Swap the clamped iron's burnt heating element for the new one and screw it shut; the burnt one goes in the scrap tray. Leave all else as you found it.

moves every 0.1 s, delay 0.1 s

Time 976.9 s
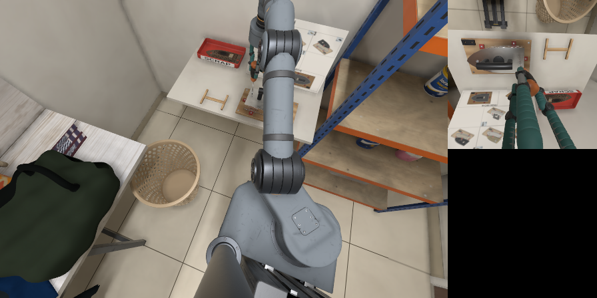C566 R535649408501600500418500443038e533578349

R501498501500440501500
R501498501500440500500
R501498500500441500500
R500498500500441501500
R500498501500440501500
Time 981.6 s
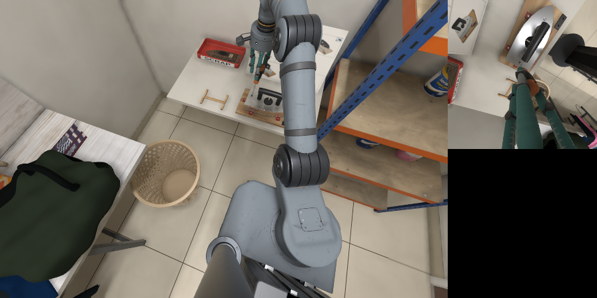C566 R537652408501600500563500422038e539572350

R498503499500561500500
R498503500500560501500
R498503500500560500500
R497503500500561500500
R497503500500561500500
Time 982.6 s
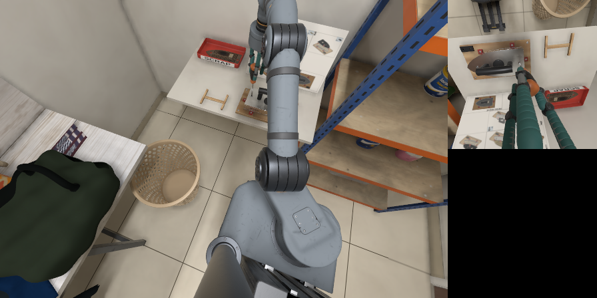C566 R535651408500600500403500474038e534576349

R502495499500453500500
R501498500500442501500
R500498500500440501500
R501498500500440501500
R501497500500441501500
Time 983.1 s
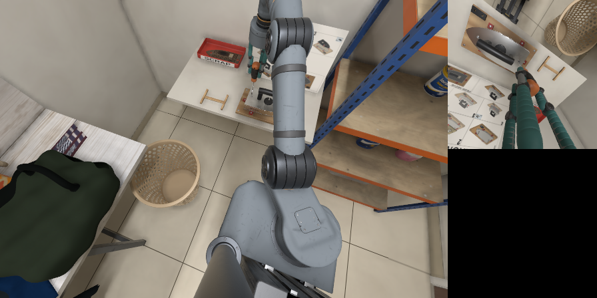C566 R535649408500600500451500413038e536573349

R501498501500441500500
R500498501500440500500
R500498501500440501500
R500498502499440501500
R500498502499440500500
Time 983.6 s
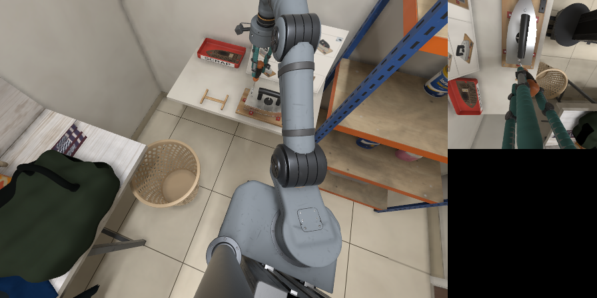C566 R536647408501600500557500418038e540571349

R500499502500440500500
R499498501500440501500
R499498500499440501500
R499498501500440500500
R499498501500440500500
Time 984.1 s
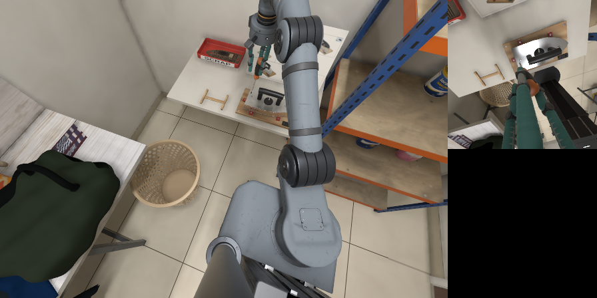C566 R535646409500600500599500516038e542574351

R498498501499440500500
R498498500499440500500
R498499500500440500500
R499498500500441501500
R499498499500441501500
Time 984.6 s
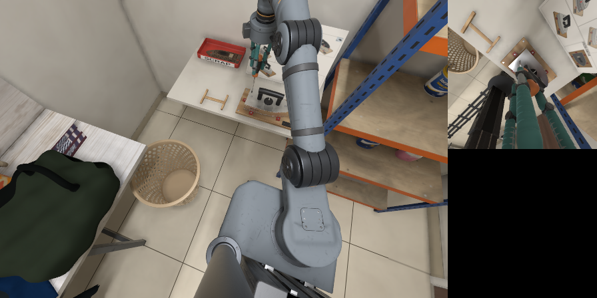C566 R535646409501600500528500596038e542575351

R499498499500444500500
R499499500500464500500
hold
hold
hold
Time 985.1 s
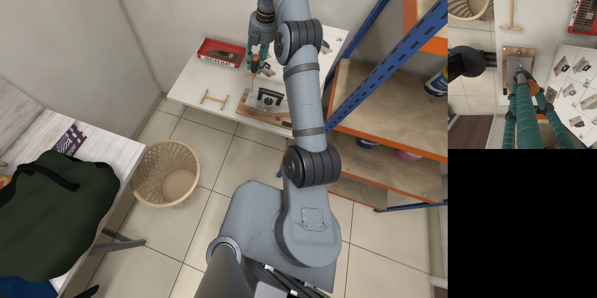C566 R534645409500600500455500589038e542575351

hold
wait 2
R502509499
R504517498
R503515498
R500508499500500500500
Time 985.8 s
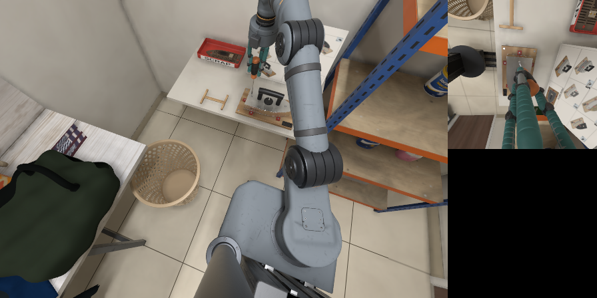C566 R535650409500600500455500589038e544575351

R499505500
R499506500500504500500
R500504501500524500500
R501502500500547500500
R502502500500558500500
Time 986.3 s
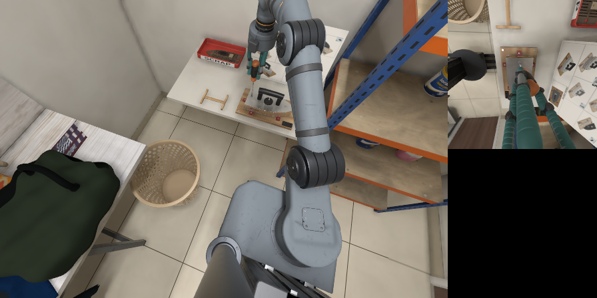C566 R535652409500600501478500597038e543575351

R502502500499560500500
R502502500499561500500
R501502499499561500500
R501502498500561500500
R501502498500560500500
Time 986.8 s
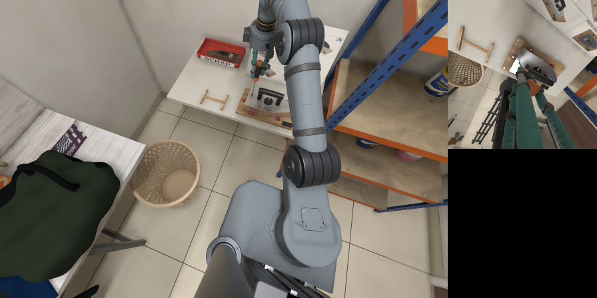C566 R536652410501600500571499571038e543575351

R501503498500560500500
R500503498499560500500
R500503498499560500500
R499503498500561501500
R499503498500561501500
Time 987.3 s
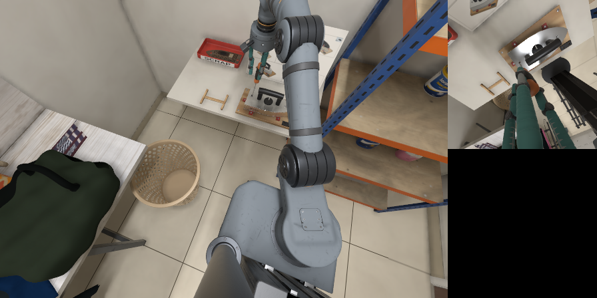C566 R537652409501600500595499467038e542573350

R499503498500560500500
R498503499499560500500
R498503499500560500500
R498503499500560501500
R497503499500560501500
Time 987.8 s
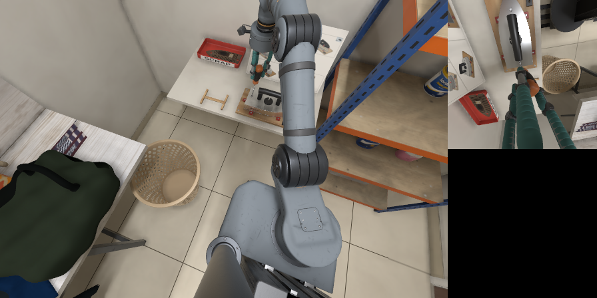C566 R536652408501600500500500400038e539571349

R497503500500561500500
R496503501500561500500
R497503501500560500500
R498502502500556501500
R499496502500535501500
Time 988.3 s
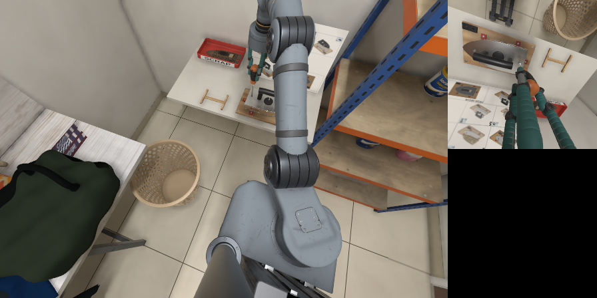C566 R535652408501600500410501456038e536573350

R500490501500509500500
R500490500501477500500
R501494499500453500500
R502497499500443500500
R502499500500441501500
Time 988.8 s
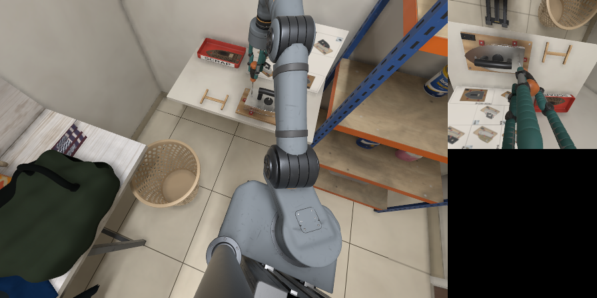C566 R535649408501600500418501443038e537572349

R501498500499440501500
R501498501500440500500
R501498501500440501500
R501498501499440501500
R501498501499440500500
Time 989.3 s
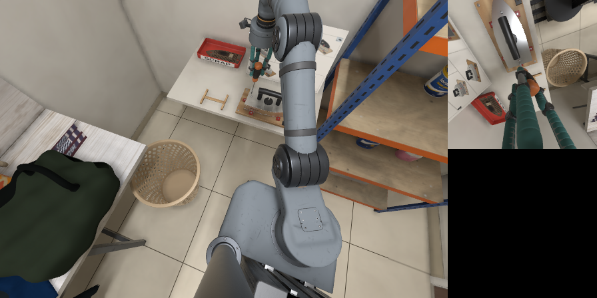C566 R536648408501600500516500401038e540571349

R500498502500440501500
R500498502500440501500
R500498502500440500500
R499498502500440500500
R499499502499441500500
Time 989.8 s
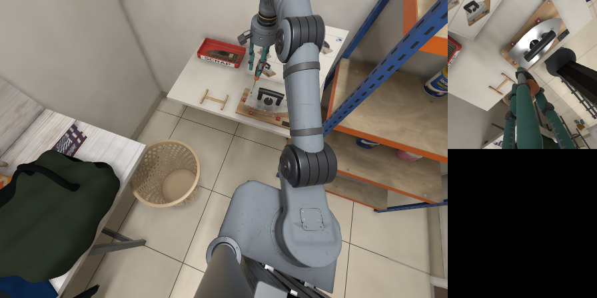C566 R536647409501600500598500483038e542573350

R498499501499440500500
R498499501500440500500
R498497501500440501500
R499497500499440501500
R499498501500440500500
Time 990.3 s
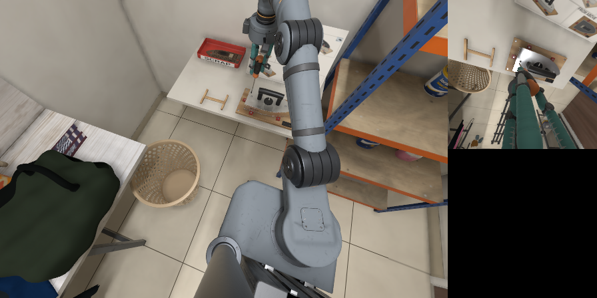C566 R535646410500600500559500581038e542576352

R497499500500440500500
R497499499500440500500
R498498499500444500500
R499499500500465500500
hold
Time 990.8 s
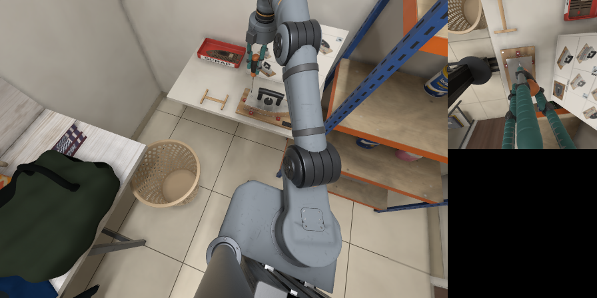C566 R534645410500600500465500594038e542576351

R500500500500498500500
hold
hold
hold
hold
R501501499
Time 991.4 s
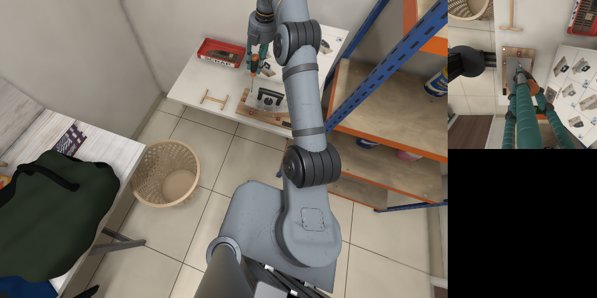C566 R534645410500600500454500589038e542576351

R503509498
R505516498
R503515499
R500509500
R499506500
